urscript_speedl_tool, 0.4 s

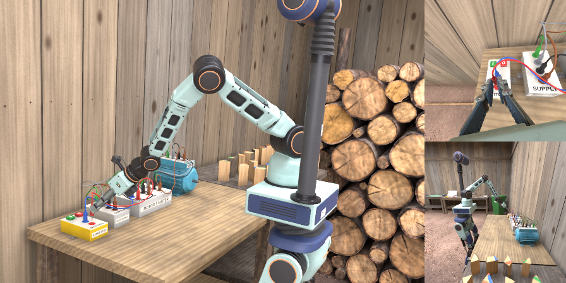R -369 534 1437, -67 71 20, 27 -2 96, 13. Base. Camera 646, 1 19 98, 100 -6 0

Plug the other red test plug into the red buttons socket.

speedl(in_tool([-0.003, 0.000, 0.003, 0.00, 0.00, 0.00]), a=5)
rq_move(242)
set_base([0.000, 0.000, 0.000])
